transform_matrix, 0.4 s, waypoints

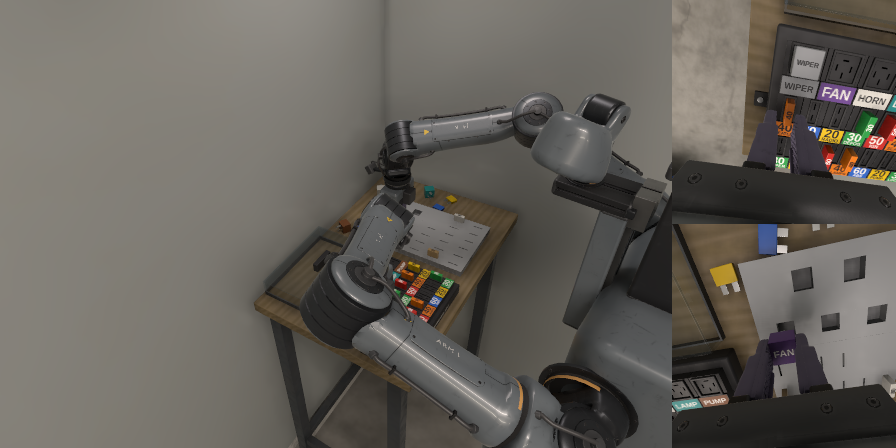R 624 -211 76, 0 0 -100, 11 -99 0, 27. L 474 91 90, 1 0 -100, 10 -100 0, 19. Base. Camera 21 652 948, 53 -55 -64, -76 -65 -7
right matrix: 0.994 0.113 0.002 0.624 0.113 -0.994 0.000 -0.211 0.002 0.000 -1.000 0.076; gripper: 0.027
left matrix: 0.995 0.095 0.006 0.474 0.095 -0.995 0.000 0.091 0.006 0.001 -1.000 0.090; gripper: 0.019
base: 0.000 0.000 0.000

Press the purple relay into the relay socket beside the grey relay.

right matrix: 0.994 0.112 -0.001 0.580 0.112 -0.994 -0.001 -0.075 -0.001 0.000 -1.000 0.105; gripper: 0.000
left matrix: 1.000 0.004 -0.002 0.420 0.004 -1.000 0.001 0.140 -0.002 -0.001 -1.000 0.121
